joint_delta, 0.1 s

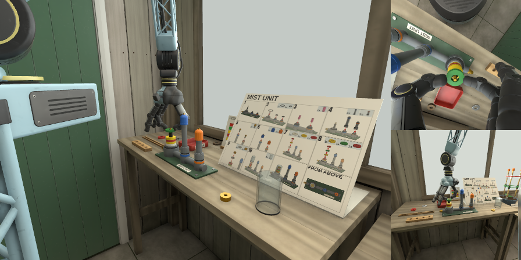R joints 34 36 24 125 -31 26 -65, 565 -117 123, -1 2 -100, 19 98 2, 32, tips 0 -30 158, 30 96 175, 0 25 161, -30 109 170. Torso joints 543. Camera -216 -461 312, 93 28 -23, 28 -96 -1

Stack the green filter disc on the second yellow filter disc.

R485515482500487481512485t500505498i500501500m500493497r500501499
